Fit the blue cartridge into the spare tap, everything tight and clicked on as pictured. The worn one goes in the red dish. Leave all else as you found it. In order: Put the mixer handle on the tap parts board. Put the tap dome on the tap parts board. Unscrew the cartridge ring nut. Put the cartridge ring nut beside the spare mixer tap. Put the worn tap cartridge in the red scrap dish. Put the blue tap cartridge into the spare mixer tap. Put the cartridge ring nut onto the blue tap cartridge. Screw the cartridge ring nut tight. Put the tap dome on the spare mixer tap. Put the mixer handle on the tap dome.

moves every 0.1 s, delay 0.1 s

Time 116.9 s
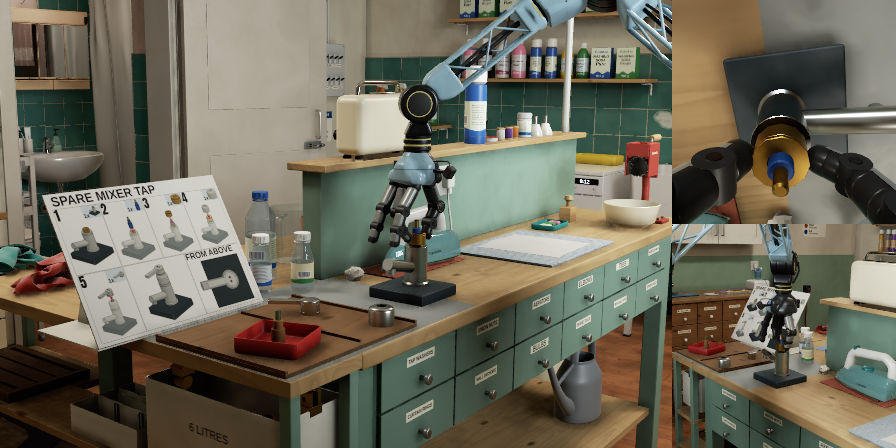C510 R544582715500600500419500442036t500467675i530595676m500526677r470599675e639448710

R501500502500548500500
R501500503500548500500
R502500502501548500500
R502500502501548499500
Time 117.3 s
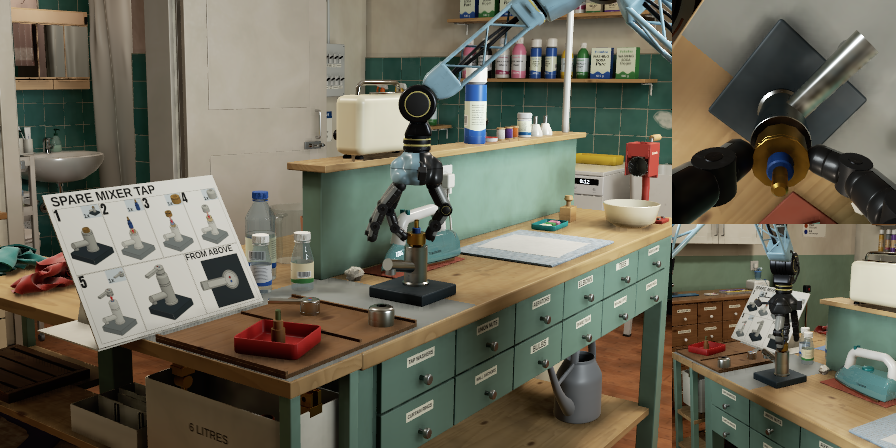C510 R543582716499600499401499511036t500467675i530595676m500526677r470599675e636445701

R502500502500548499500
R503500502500548500500
R503500501500548500500
R503500501500548500500
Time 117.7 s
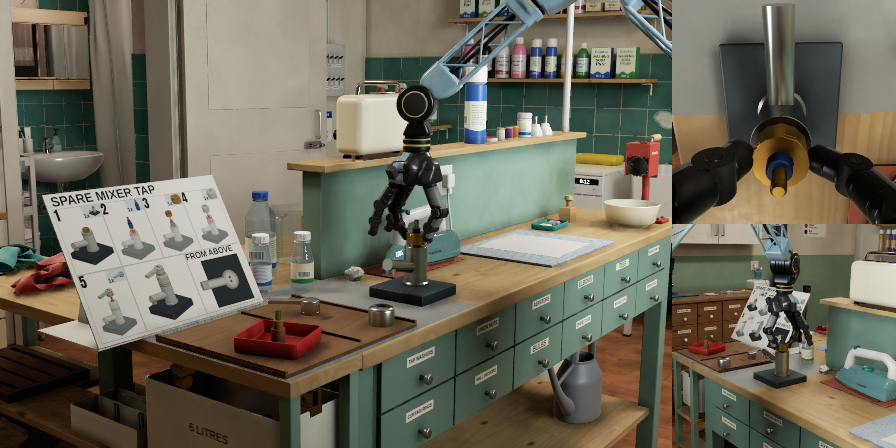C510 R544582716500600500433500574036t500467675i530595676m500526677r470599675e632443692

R503500500500548499500
R503500500500548499500
R503501500500548499500e493499483
R503500499500547500500
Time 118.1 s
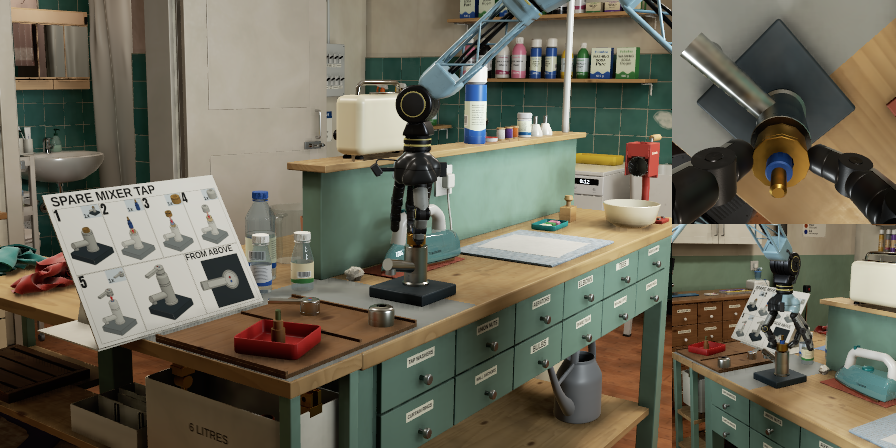C510 R544582717500600500500500600036t500467675i530595676m500526677r470599675e629442683

R503500499500539500500
R502500499500527499500
R502500499500520499500
R502500499500518499500
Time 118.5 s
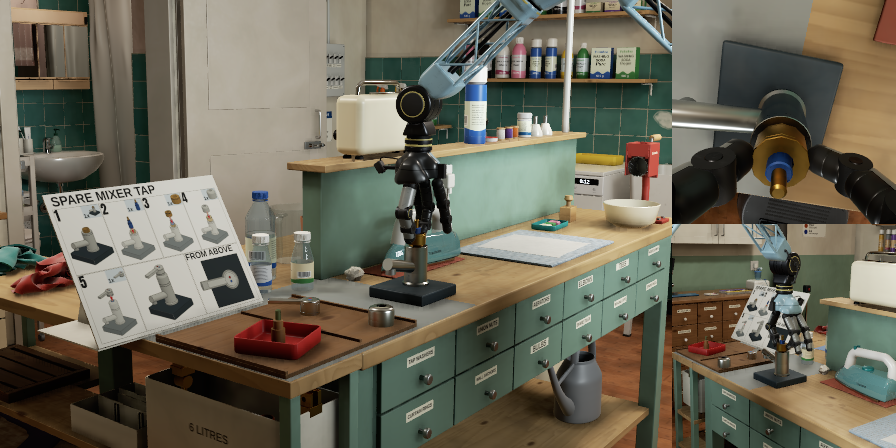C510 R544582717499600500555500584036t500467675i530595676m500526677r470599675e626442677

R502500499500517500500
R502501499500518500500
R502500499500518500500
R501500498500518499500
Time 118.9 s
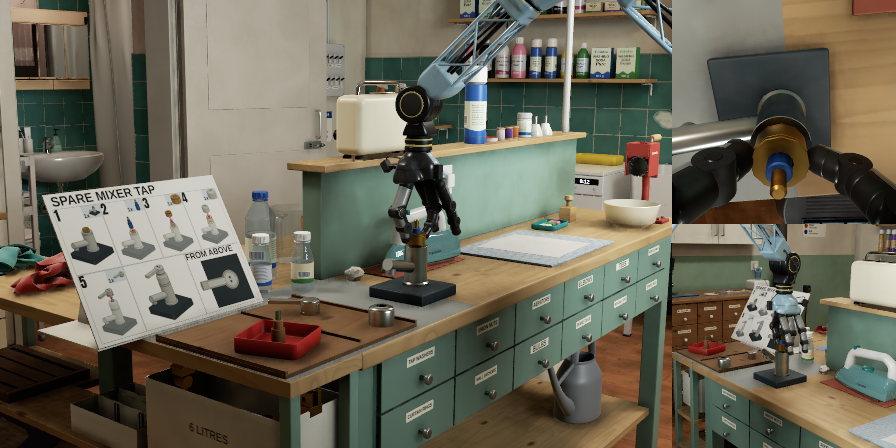C510 R544582717499600500576500565036t500467675i530595676m500526677r470599675e625442673

R501500499500518500500
R501501498500518500500
R501500499500518500500
R501500499500518500500
